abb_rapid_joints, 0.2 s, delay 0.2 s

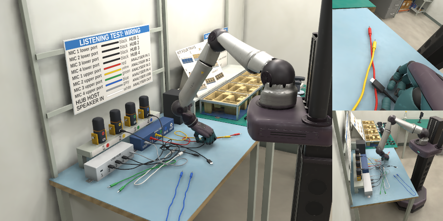R joints 46 76 27 90 122 -69 18, 358 -242 -4, 1 -18 -98, -100 -3 0, 6, tips 18 31 106, 18 62 108, 7 43 74, -10 40 66, -22 39 59. Torso joints 776. Base. Camera 123 1210 729, 26 -90 -35, -96 -27 -4
MoveAbsJ [45.7,75.7,27.5,89.6,121.5,-69.0,18.3], vmax, fine, tool0;
g_MoveTo 6.2;
Set_thumb [17.5,31.4,106.3];
Set_index [17.9,62.0,107.8];
Set_middle [6.5,43.2,73.8];
Set_ring [-9.7,40.5,66.0];
Set_little [-21.6,39.1,59.1];
Set_torso [776.1];
Set_base [0.0,0.0,0.0];

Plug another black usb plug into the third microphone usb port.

MoveAbsJ [46.1,75.8,27.3,89.1,121.4,-69.0,17.7], vmax, fine, tool0;
g_MoveTo 6.4;
Set_thumb [17.4,31.1,106.5];
Set_index [17.9,61.8,107.8];
Set_ring [-9.7,40.5,66.1];
Set_little [-21.1,39.4,58.4];
